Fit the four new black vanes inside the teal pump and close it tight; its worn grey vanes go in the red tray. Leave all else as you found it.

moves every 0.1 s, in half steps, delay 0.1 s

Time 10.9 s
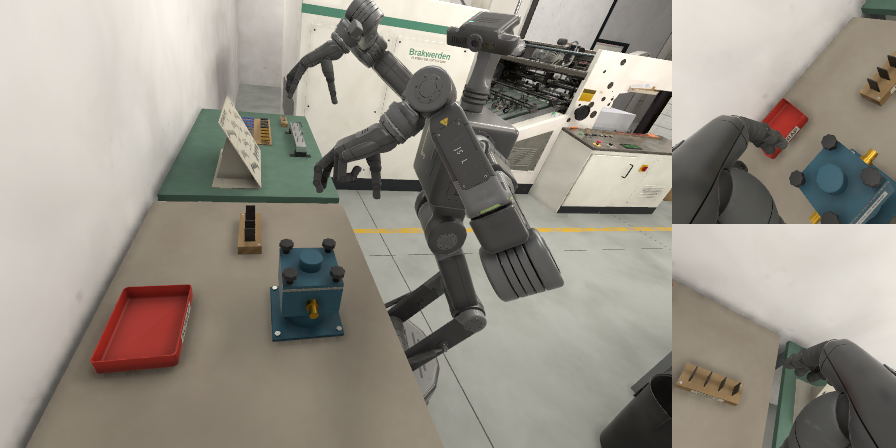C533 R496551472500600500400500501096t515488623i521606624m504606625r487607622l472604602e533522548 L522574388500600500599500489089t515506624i523404626m506400625r490460566l478461560e589576346

R521516586 L474498489500588500500t500488500i500511500m500512500
R521514586 L473496488499586503500t500487500i500511500m500512500e457508509
R521514588 L472496484499590503500t500488500i500511500m500512500e421522521
R521516594 L467498483501602502500t500490500i500505500m500506500e407500525
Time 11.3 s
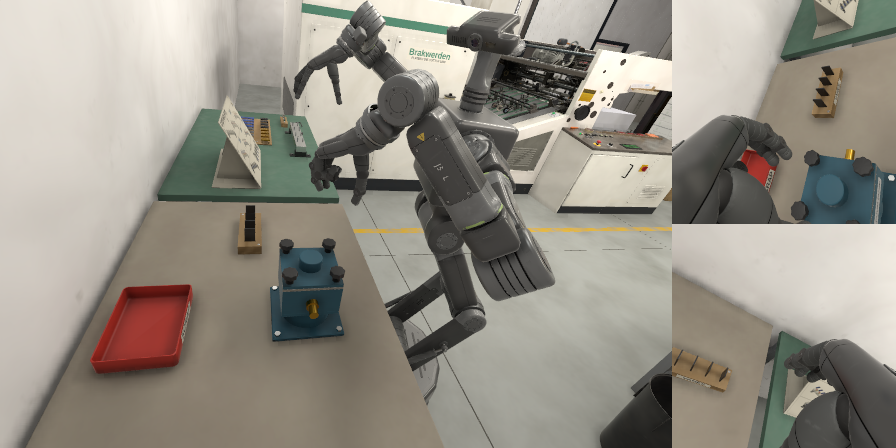C533 R500554488500600500400500501096t515488623i521606624m504606625r487607622l472604602e536526565 L516574385501600500576500435058t515490624i524419626m506416625r490460566l478461560e584577347

R519516586 L471502486500592500500t500497500i500504500m500505500e426484523
R515510562 L480502490499566503500t500498500m500504500e451482517
R514508546 L487506492499550503500t500496499i500504499m500503499r500500499l501500499e470482512
R515508539 L491512492498544501500t501481496i499511498m500509497r500500497l501500497e482466503
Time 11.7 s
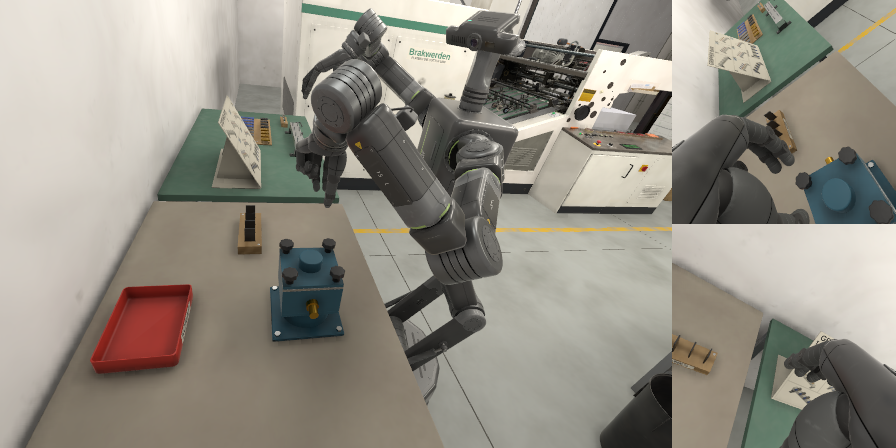C533 R503557505500600500400500501096t515488623i521606624m504606625r487607622l472604602e541530581 L510574382500600501521501402043t515482624i524425626m506424625r490460566l478461560e568576352

R513504540e512508517 L489510493498542501500t500497500i500502500m500502500r499500500l501500500e492452500
R512506544e522514535 L489514493500542500500t500505501i500496501m500498501r500500501l500500501e494448502
R511506547 L488526495500544500500
R512508546 L488536495500546500500i500497500
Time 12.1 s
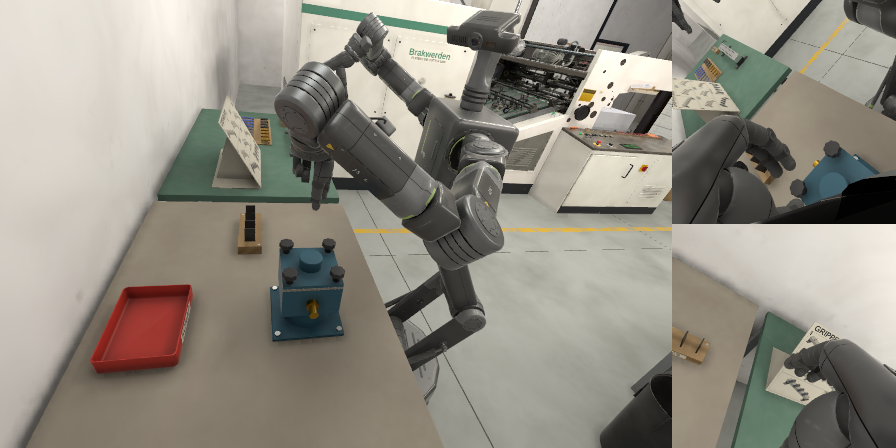C533 R506559514500600500400500501096t515488623i521606624m504606625r487607622l472604602e545534589 L507577380500600500488500401033t515476624i524429625m506428625r490460566l479461559e565567353

R512506544 L486536496500548500500e489440512
R512508546 L487538492498548501500e484434516
R515508554 L486548488498556501500e472438525
R517508560 L482556491500560500500e463446535
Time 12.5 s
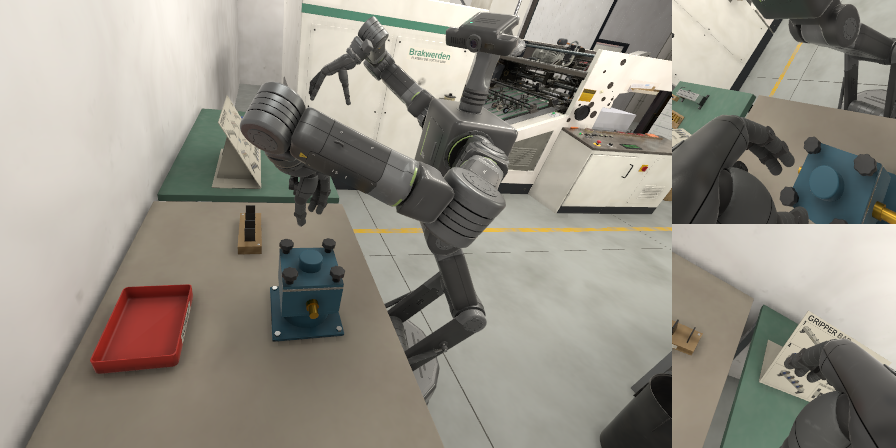C533 R508562523500600500400500501096t515488623i521606624m504606625r487607622l472604602e551538597 L504585378500600500455501411040t515480624i524426625m506426625r490460566l479461560e562557356

R517514566 L482564491500562500500e456462539
R518514578 L484570490498560501500e456486535
R522516591 L487580492498554501500e460510527
R527518599 L492568494500536500500
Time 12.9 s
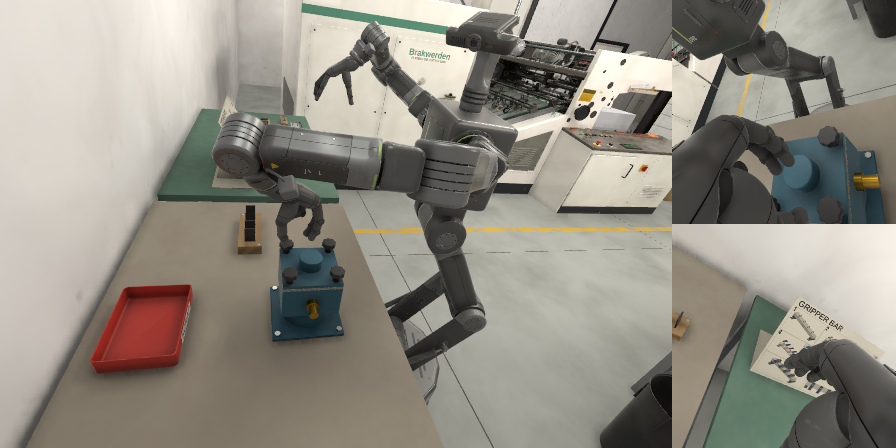C533 R511564538500600500400500501096t515488623i521606624m504606625r487607622l472604602e562545607 L500599376500600500420500439040t515480624i524426625m506426625r490460566l479461560e553549363

R528518602 L499544496500518500500
R527518600 L502520499
R527518599 L503506501
R523516593
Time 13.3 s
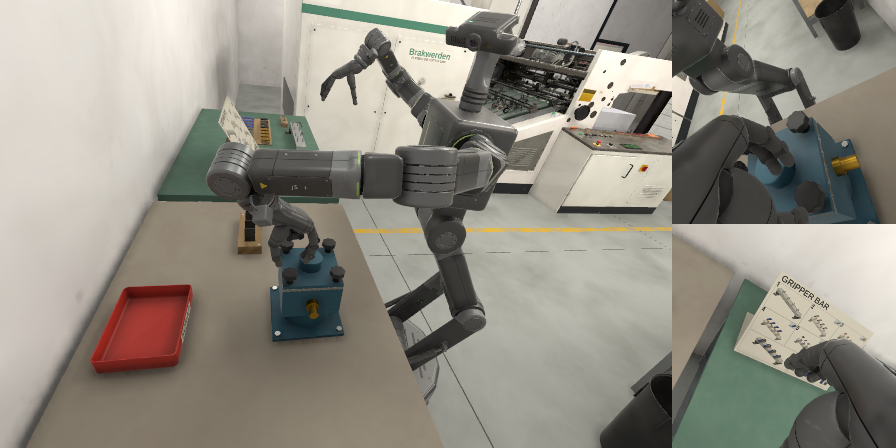C533 R516569559500600500400500501096t515488623i521606624m504606625r487607622l472604602e581556617 L498610375501600500411501454040t515480624i524426625m506426625r490460566l479461560e549552365

R521516586
R516512564
R511506541
R506502519
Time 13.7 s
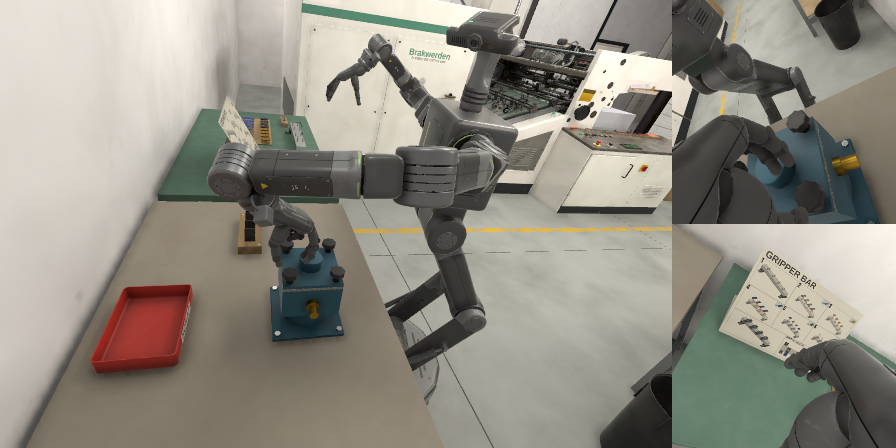C533 R521572577500600500400500501096t515488623i521606624m504606625r487607622l472604602e597564620 L498610375500600500411500454040t515480624i524426625m506426625r490460566l479461560e549552365

hold
hold
hold
hold
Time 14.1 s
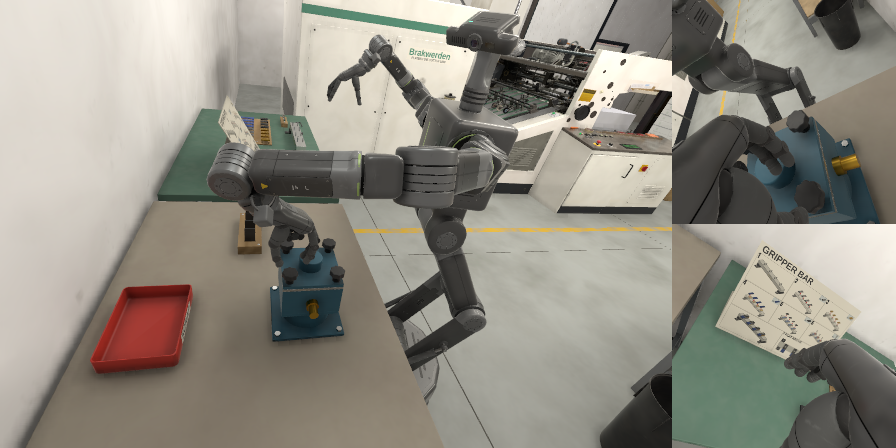C533 R521573580500600500400500501096t515488623i521606624m504606625r487607622l472604602e599565621 L498610375500600500411500454040t515480624i524426625m506426625r490460566l479461560e549552365

hold
R500496500 L502496499
hold
R502498499
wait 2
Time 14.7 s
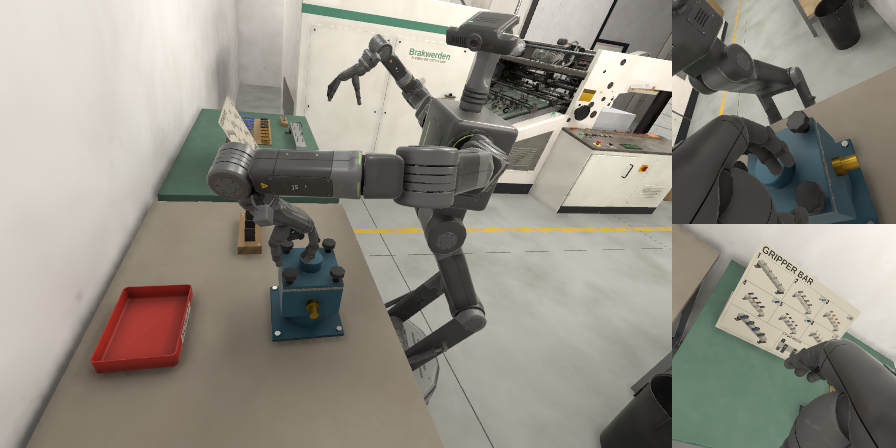C533 R521573580500600500400500501096t515488623i521606624m504606625r487607622l472604602e599564621 L498610375500600500411500454040t515480624i524426625m506426625r490460566l479461560e549552365

L499514498
L499528496
L499532496
L499528496499500503500
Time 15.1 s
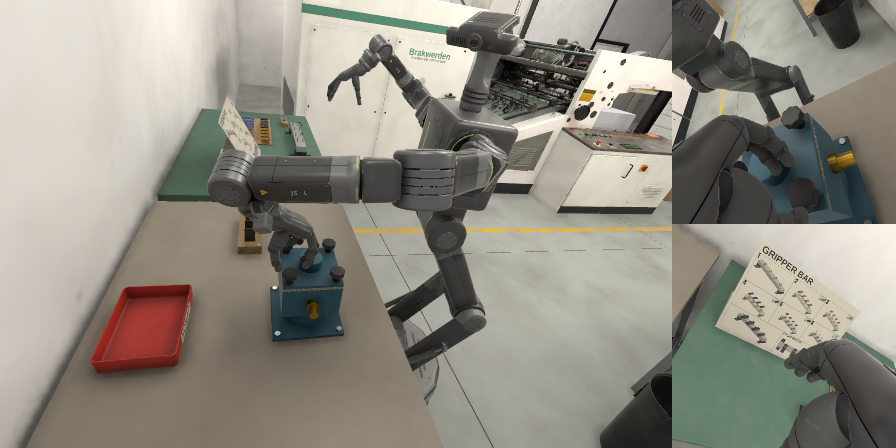C533 R521573580500600500400500501096t515488623i521606624m504606625r487607622l472604602e599565621 L498614374500600500411500454040t515480624i524426625m506426625r490460566l479461560e548554365

L499522498
L500514500500500500500
hold
hold
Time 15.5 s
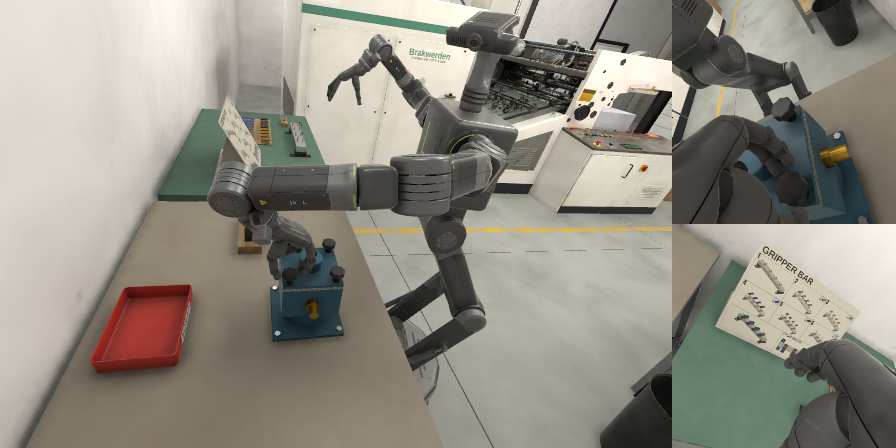C533 R521573580500600500400500501096t515488623i521606624m504606625r487607622l472604602e599565621 L498618374500600500411500454040t515480624i524426625m506426625r490460566l479461560e548556365

L502498499
L502500499t500495500i500505500m500505500
hold
Lt500495500i500505500m500505500
Lt500496500i500505500m500505500
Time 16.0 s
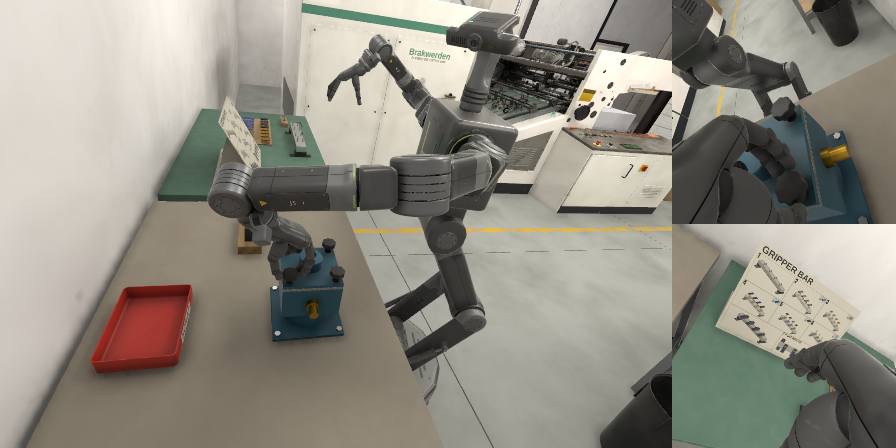C533 R521573580500600500400500501096t515488623i521606624m504606625r487607622l472604602e599565621 L498618374500600500411500454031t515476624i524430625m506430625r490460566l479461560e548556365

Lt500501500i500505500
Li500505500m501505500
Lt500499500i500501500m501500500
Lt501485497i499506498m500505498r500500499l500500499
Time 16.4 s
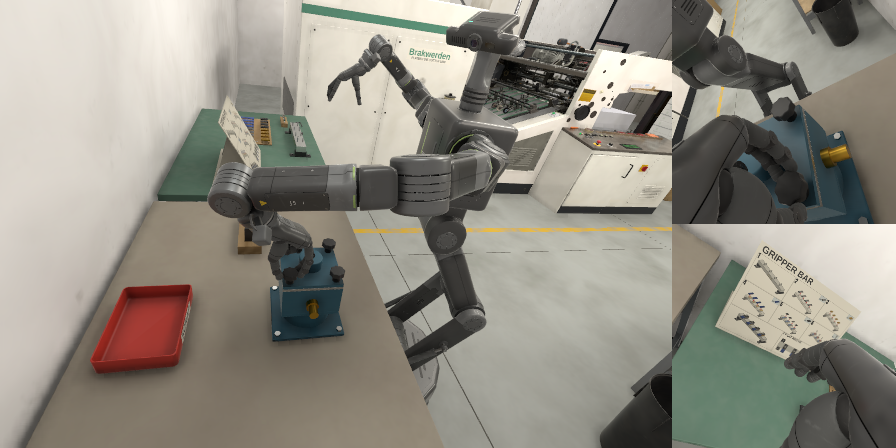C533 R521573580500600500400500501096t515488623i521606624m504606625r487607622l472604602e599565621 L498618374500600500411500454028t515477624i524434626m506435625r490460566l479461560e548556365

Lt502472492i498512496m499511495r500500497l500500497
Lt503470489i498514495m499513494l501500497
Lt502477492i498512496m500511495r500500497
Lt502478493r500500497l501499498
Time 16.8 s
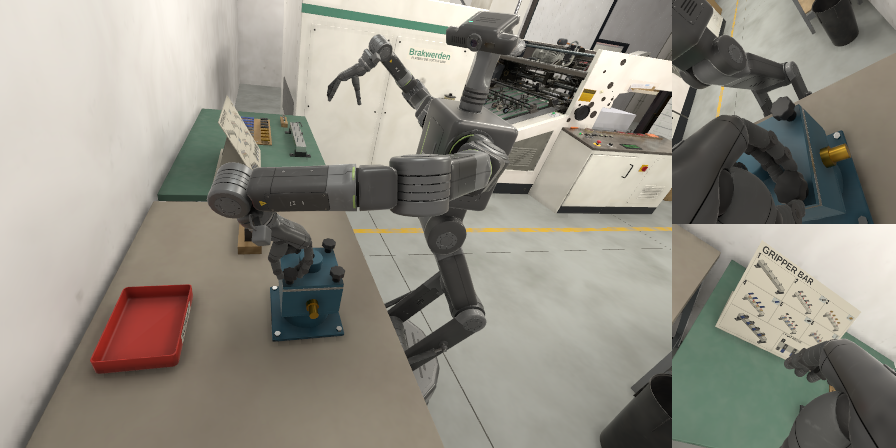C533 R521573580500600500400500501096t515488623i521606624m504606625r487607622l472604602e599565621 L498618374500600500411500454023t515473624i524435625m506435625r490460563l479461557e548556365

Lr500500497l501500498
Lm499510496r500500497l500500498
L502500499500494500500r500500497l500500498
L502500499500484500500
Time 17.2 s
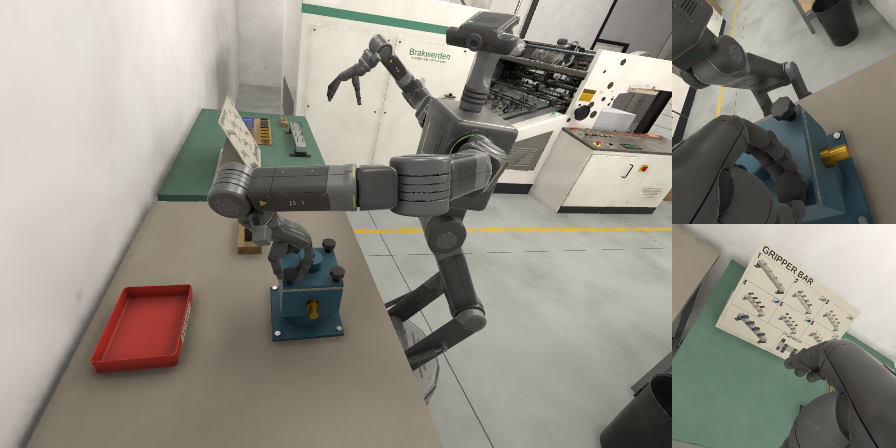C533 R521573580500600500400500501096t515488623i521606624m504606625r487607622l472604602e599565621 L498618374500600500412500453024t515473624i524435625m506435625r490460560l479460554e548556365

L502498499500472500500t503477493r500499498l500499498
L502498499500462500500t504474491i498513496m500512495e517496488
L502500499501452502500t503475492m500511496r499499498l500499498
L503500501501442502500
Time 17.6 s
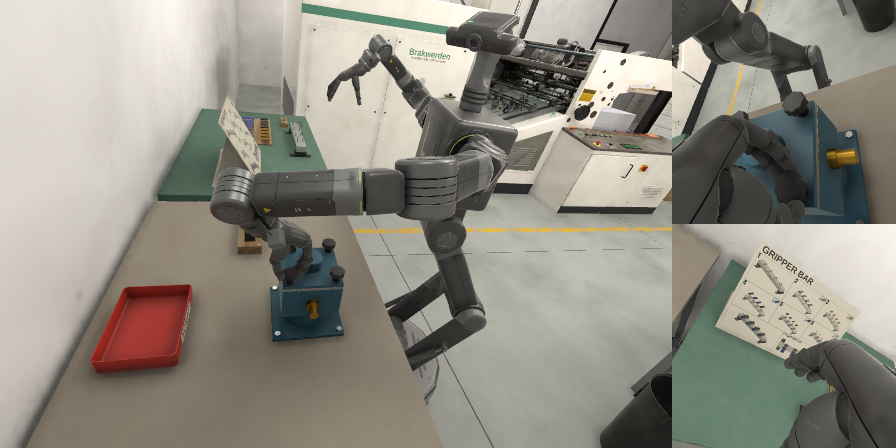C533 R521573580500600500400500501096t515488623i521606624m504606625r487607622l472604602e599565621 L498618374500600500425500434023t514473624i523435625m506435625r491459558l479459552e550556364

L502498499500430500500t504472490i498514495m500513495r499499499l500499499
L502500499500418500500t504469488i498516495m499514494r500498499
L502500499500414500500t505467487i498517494
L502498499501412502500
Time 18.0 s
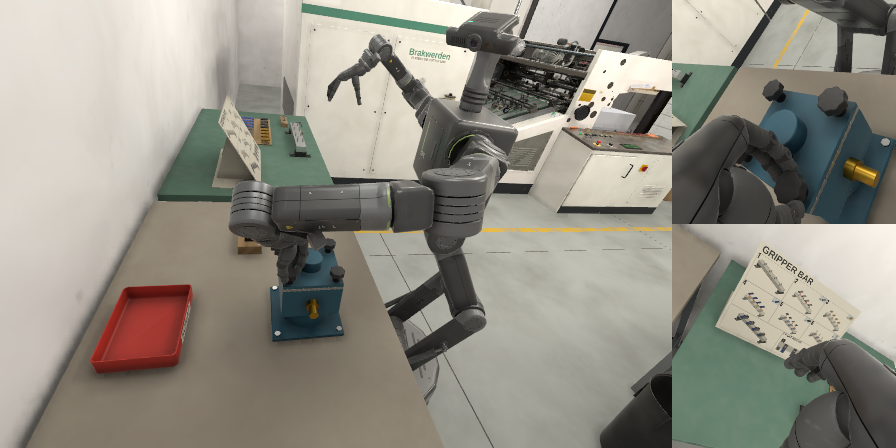C533 R521573580500600500400500501096t515488623i521606624m504606625r487607622l472604602e599565621 L498618374500600499470499405023t514473624i524435625m506436625r490458556l478458551e559558357

L503498501503432501500
L501498502503466501500
L501498502500490500500
hold
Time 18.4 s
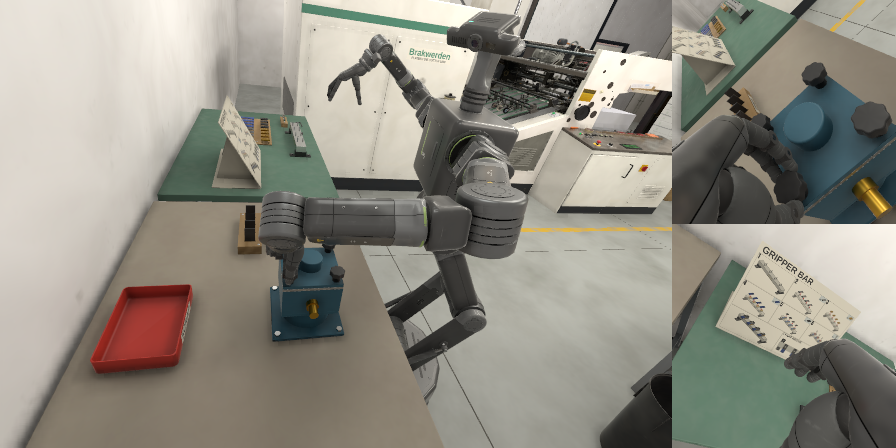C533 R521573579500600500400500501096t515488623i521606624m504606625r487607622l472604602e599565621 L498618374500600500509500400023t514473624i524435625m505435625r490457556l478458551e571560351

Lt505475491i498513495m501511495
L501500502500476500500t504480494i498510497m501509497
L502500499500432500500t504479494
L504498499500406500500t504477493i498511497
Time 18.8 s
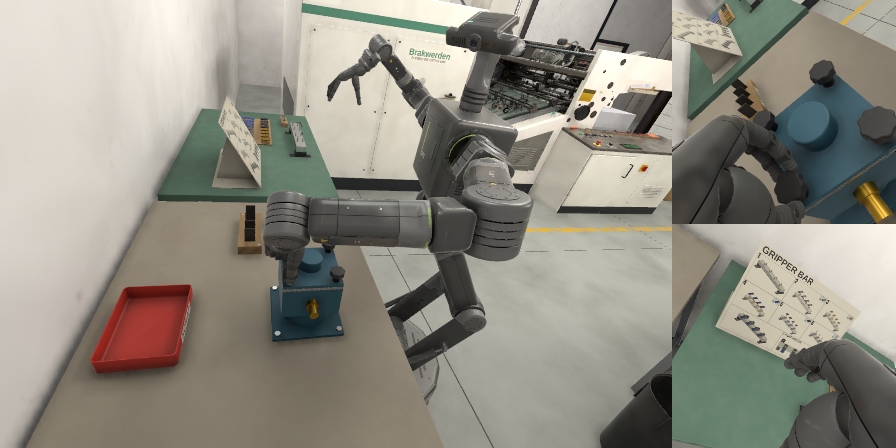C533 R521573580500600500400500501096t515488623i521606624m504606625r487607622l472604602e599565621 L498618374500600500522500403024t514474624i524435625m506435625r490457556l478458551e573560350

L502500499500402500500t504476492i498512496m499510496
L503500501500408500500t505478493
L503500501500412500500i498511496
L501500502500414500500t504479494m500510496
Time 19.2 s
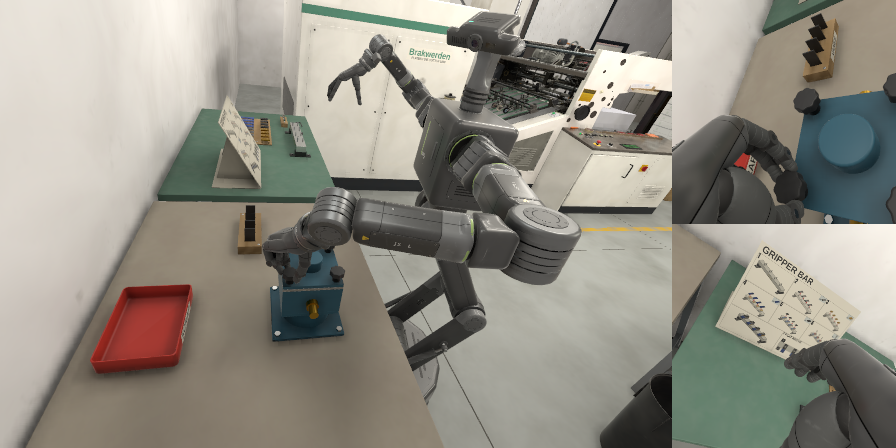C533 R521573579500600500400500501096t515488623i521606624m504606625r487607622l472604602e599565621 L498618374501600500580499440023t514473624i524435625m505435625r490457556l478458551e589565346

L501500502498416501500
L503498501498418501500t504480494m500509497
L503498501500418500500
L501500502500414500500t504481494
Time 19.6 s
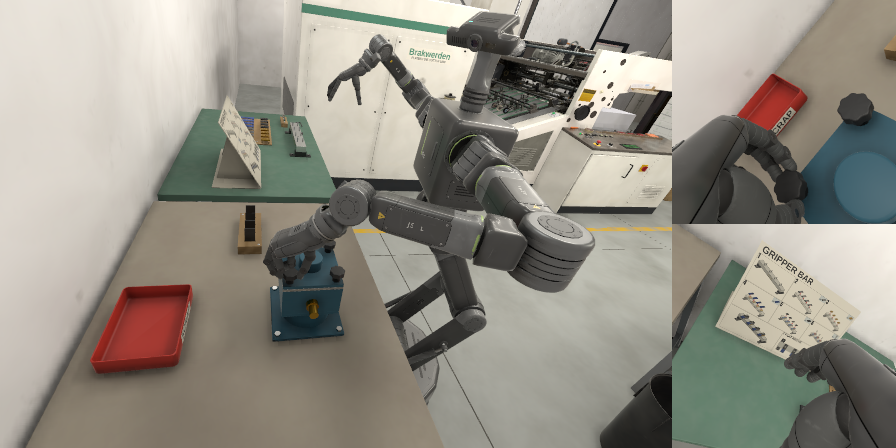C533 R521573579500600500400500501096t515488623i521606624m504606625r487607622l472604602e599565621 L498618374501600500600499497024t515473624i524434625m505434625r490457556l478458551e595568345

L501500502500408500500m500510496e454478508
L501500502500402500500
L501500502497394499500e412458519
L501500502497390499500
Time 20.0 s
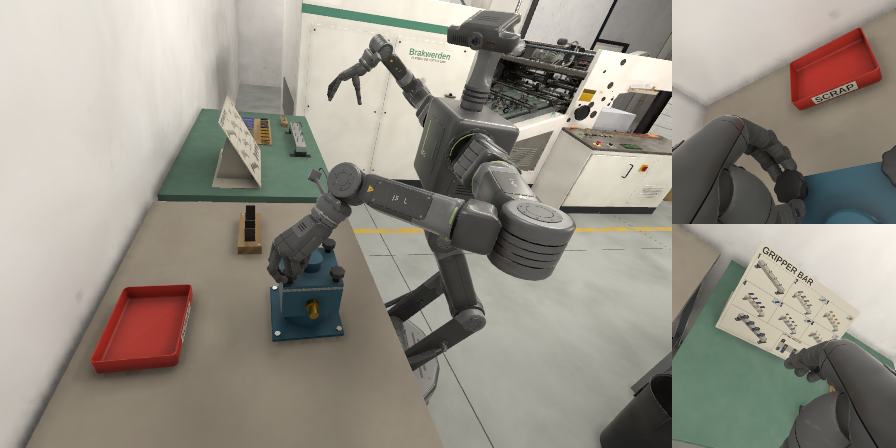C533 R521572579500600500400500501096t515488623i521606624m504606625r487607622l472604602e599564621 L498618374500600501579499562024t515473624i524434625m505435625r490457556l478458551e587564346

L501498502499390498500e397458539
L500498500499388498500
L500498500499388498500
L500498500499388498500e420488546
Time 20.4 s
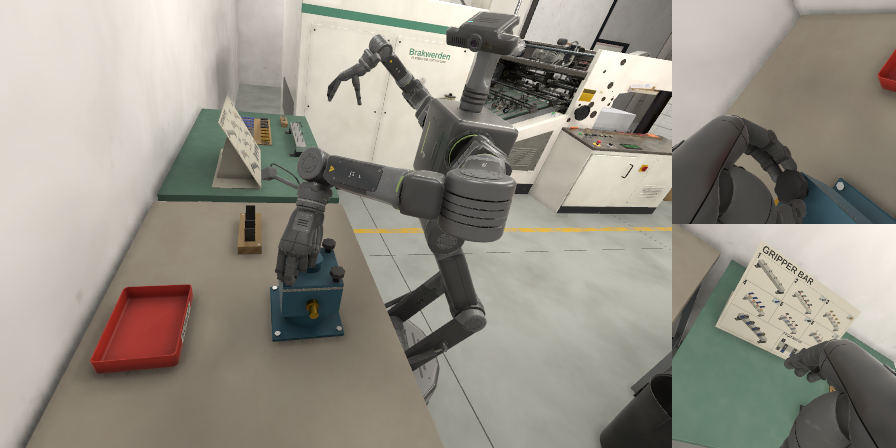C533 R521573580500600500400500501096t515488623i521606624m504606625r487607622l472604602e599565621 L498618374500600501508499600024t516473624i524434625m506435625r490457556l478458551e566556353

L500498500499390498500t501481494i498511497m500508497
L500498500497408499500t501489497i499506498m500505498e449492537
L500498500500446500500t500499500i500501500m500501500
L500498500500480500500t500501500i500499500m500499500
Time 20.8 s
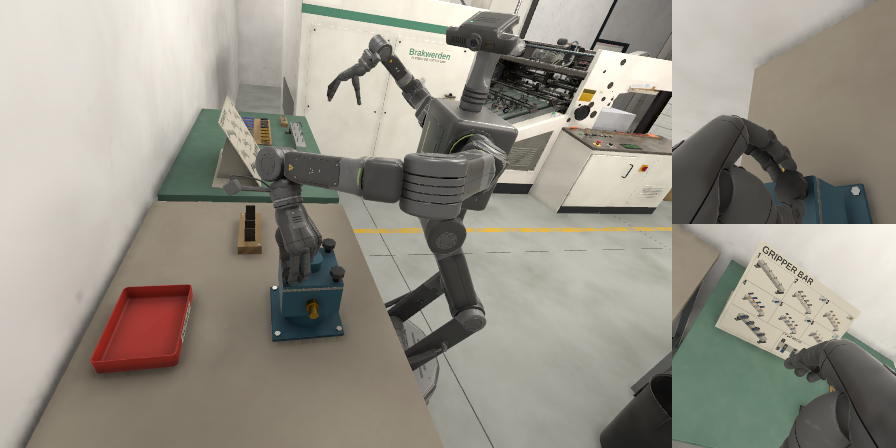C533 R521573580500600500400500501096t515488623i521606624m504606625r487607622l472604602e599564621 L498618374500600500440500580025t515473624i523434625m506435625r490457556l478458551e552554362

L502498499500502500500t501501500i500499500m500499500
L502500499500532500500t501502500i500498500m500498500
L500500500500574500500t501502500i500497500m500498500
L500498500500606500500t500503500i500497500m500496500e556494464
